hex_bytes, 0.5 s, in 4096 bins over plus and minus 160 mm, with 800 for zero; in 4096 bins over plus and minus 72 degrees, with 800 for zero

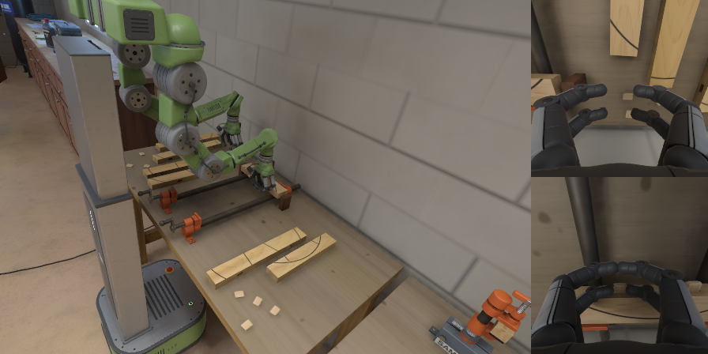R 74 741 1111, 0 100 0, -63 0 77, 0, tips 18 -8 130, 18 5 130, -18 16 131, -18 -16 131. L -96 687 1381, 0 100 0, -64 0 77, 32, tips 18 24 131, 18 -24 131, -18 -24 130, -18 24 130. Base. Camera 807, 7 52 85, 99 -13 0

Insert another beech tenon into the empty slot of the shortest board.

7FD7FD7F1800800800D5580074B80E8008E681780087F818800780818800800800800800800BEF800800800800800800800800800800800800800800800
